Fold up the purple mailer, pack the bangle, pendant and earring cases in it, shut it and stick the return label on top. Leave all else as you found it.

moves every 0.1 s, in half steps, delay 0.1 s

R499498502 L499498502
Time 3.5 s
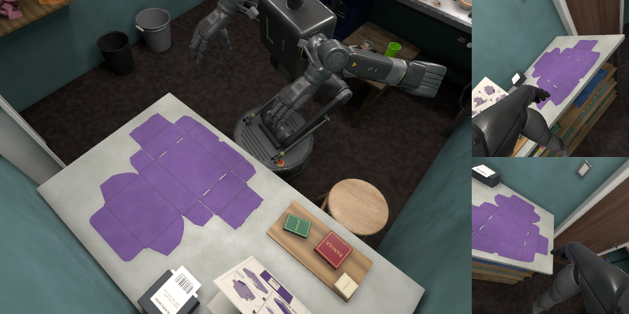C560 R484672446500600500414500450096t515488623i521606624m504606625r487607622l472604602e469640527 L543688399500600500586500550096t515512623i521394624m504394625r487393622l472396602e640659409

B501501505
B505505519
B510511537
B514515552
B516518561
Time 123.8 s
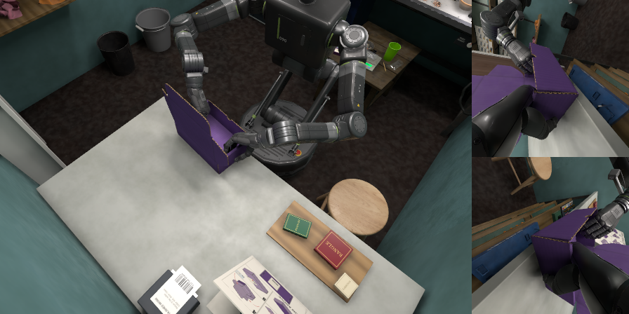C560 R461733421447576462578525443003t516538623i521558624m505555623r489550619l473556609e450706524 L503731381456580461570504429004t516462622i520444623m505442623r488440620l472440610e606717407

Lt502470485i500516494m500509497r500502500
Lt503468484
L496498500500504500500t502471485i498514494
L487504494498512504500t500477490i498510496m500506497
L482508491497520505500t499482493i498508497m500505498
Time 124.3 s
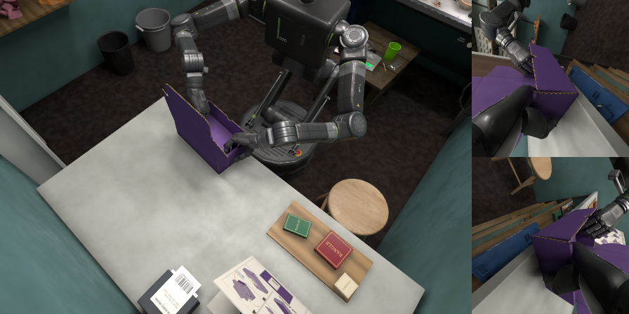C560 R461733421447576462578525442003t516538623i521558624m505555623r489550619l473556609e450706523 L502731380454580462568504427004t517462623i521444624m504443624r488441620l472442610e605717408

Rt495537478i499477489r500501500l500501500 L484514492498518508500t499486495i499506498m500504498r500500501
Rt497537478r499502501 L489520495498514508500t499488496i500505499
L495526497499508506500t498490497i500504499m500503499
L496530498498506504500t498491497r500501500l501501500
L496532498495504497500t500489496i500505498m500501500l500501500
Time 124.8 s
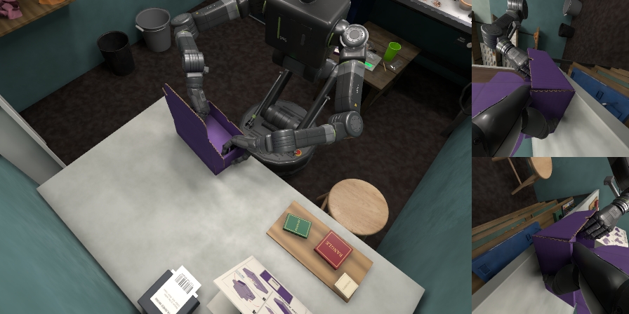C560 R461733421447576464577526442003t516538623i520558624m505554623r488551620l473557609e450705523 L500732379446577465560506420005t516464623i521444625m504444624r488441621l473443609e602718408

Ri500478489m500498499l500499500 L496532498488504492500i500504498
L496532500486502488500t501490497r500501500e499496497
L493530501485502490500
Ll500501500
Li500504499r500501500
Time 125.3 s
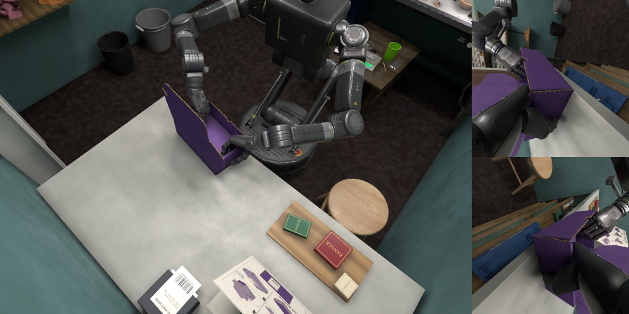C560 R461733421447576464577526442003t516537623i520558624m505554623r488551620l473556609e450706523 L500733379452577459560494420005t516464623i521444624m504444624r488442621l472444609e601715407

Lt501491497
hold
Lt501489497i499505499r500501500
R504504500491498491500 L497516501501502503500t502477490i499512495m501504498r500503499
R504496502482506482500 L499506502504502504500t505464481i499519491m501508496r500504498
R502488501474512476500 L499494502507502508500t505463479i499520490m501508496r501504498
R504482502472512475500 L502484505509502509500t505463479i499520490m500509496l501502499
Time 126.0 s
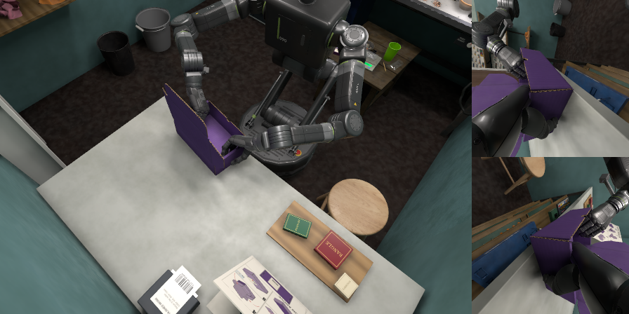C560 R461733421450578462575517436003t515538623i520557624m505555623r488552620l473556609e449707525 L500732379451578461559497420004t516463623i522444624m504445623r488445620l472445609e601715407

R508478506475504479500 L512476521509498509500
R513478515480496481500t498536479r501495498l500501500 L524474541507490508500i499521490
R516484521488486488500 L532480556504484504500l500501500
R517490524494478495500 L536488562503480504500
R518494522497474496500i499481490l502498499 L538492563504478502500
